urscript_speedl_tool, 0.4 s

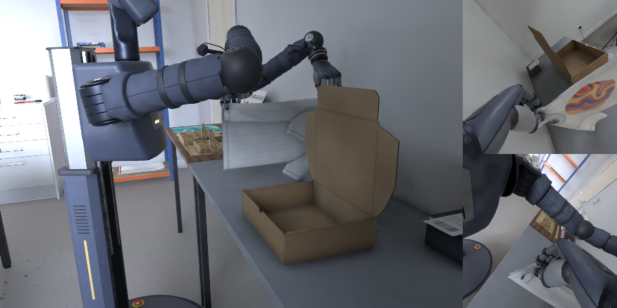R -20 137 1140, 0 100 0, -28 0 96, 0, tips 16 42 123, 21 56 125, 5 56 125, -12 50 122, -28 52 109. L 306 140 1231, 0 100 1, -27 -1 96, 0, tips 16 -47 121, 21 -59 125, 4 -55 124, -12 -52 122, -28 -54 109. Base. Camera 433, -1 25 97, 100 4 0

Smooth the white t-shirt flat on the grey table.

speedl(in_tool([-0.001, -0.041, -0.074, 0.00, 0.00, 0.00]), a=5) # right
rq_move(255) # right
set_thumb([0.000, 0.000, 0.000]) # right
set_index([0.000, 0.000, 0.000]) # right
set_middle([0.000, 0.000, 0.000]) # right
set_ring([0.000, 0.000, 0.000]) # right
set_little([0.000, 0.000, 0.000]) # right
speedl(in_tool([0.000, -0.041, -0.074, 0.00, 0.00, 0.00]), a=5) # left
rq_move(255) # left
set_thumb([0.000, 0.000, 0.000]) # left
set_index([0.000, 0.000, 0.000]) # left
set_middle([0.000, 0.000, 0.000]) # left
set_ring([0.000, 0.000, 0.000]) # left
set_little([0.000, 0.000, 0.000]) # left
set_base([0.000, 0.000, 0.000])
